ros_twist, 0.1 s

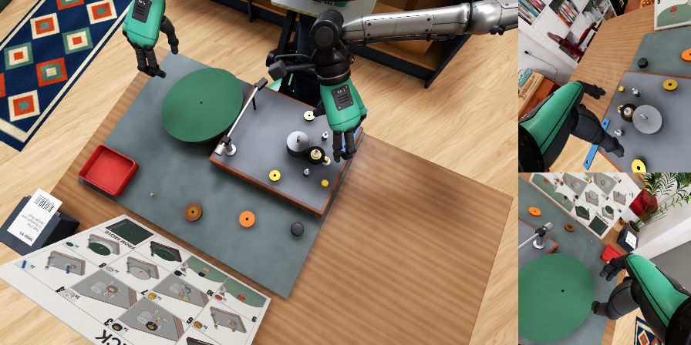R 442 -229 1050, -1 0 -100, 100 -8 -1, 48, tips 15 15 125, 24 79 126, 7 79 125, -10 40 66, -21 39 59. L 445 158 981, 0 -1 -100, -68 -73 1, 96, tips 15 11 123, 24 -104 125, 6 -105 126, -10 -40 66, -21 -39 59. Base. Camera 745 163 1588, -25 -18 -95, -40 92 -6

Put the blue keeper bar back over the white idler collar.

right_twist: {linear: {x: 0.000, y: 0.000, z: 0.000}, angular: {x: 0.00, y: 0.00, z: 0.00}}
right_gripper: {position: 0.049}
right_thumb: {thumb_x: 0.000, thumb_y: 0.000, thumb_z: 0.000}
right_index: {index_x: 0.000, index_y: 0.000, index_z: 0.000}
right_middle: {middle_x: 0.000, middle_y: 0.000, middle_z: 0.000}
right_ring: {ring_x: 0.000, ring_y: 0.000, ring_z: 0.000}
right_little: {little_x: 0.000, little_y: 0.000, little_z: 0.000}
left_twist: {linear: {x: -0.090, y: 0.056, z: 0.005}, angular: {x: -0.01, y: 0.01, z: 0.63}}
left_gripper: {position: 0.078}
left_thumb: {thumb_x: 0.000, thumb_y: -0.058, thumb_z: -0.008}
left_index: {index_x: 0.000, index_y: 0.032, index_z: 0.004}
left_middle: {middle_x: 0.000, middle_y: 0.029, middle_z: 0.000}
left_ring: {ring_x: 0.000, ring_y: 0.000, ring_z: 0.000}
left_little: {little_x: 0.000, little_y: 0.000, little_z: 0.000}
cmd_vel: {linear: {x: 0.000, y: 0.000}, angular: {z: 0.00}}
